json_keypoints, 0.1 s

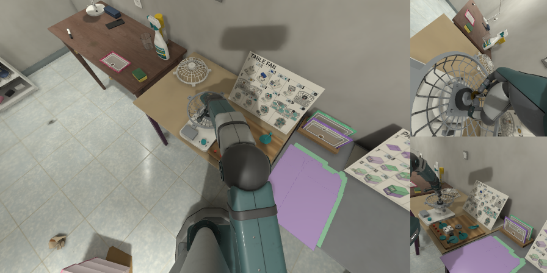R -37 736 159, 22 12 -97, -43 90 1, 9, tips 18 30 107, 18 62 108, 6 44 64. Base. Head 90 65. Camera -60 234 884, 0 42 -91, 100 0 0
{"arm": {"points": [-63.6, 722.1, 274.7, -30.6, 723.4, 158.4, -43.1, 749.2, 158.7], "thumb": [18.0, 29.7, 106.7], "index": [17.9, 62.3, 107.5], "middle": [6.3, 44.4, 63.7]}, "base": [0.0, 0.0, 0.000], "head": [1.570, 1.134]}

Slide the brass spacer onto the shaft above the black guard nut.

{"arm": {"points": [-64.3, 722.0, 274.1, -33.1, 727.2, 157.9, -41.8, 745.2, 158.1], "thumb": [17.9, 32.7, 104.9], "index": [18.7, 57.7, 106.3], "middle": [6.3, 44.4, 63.6]}}
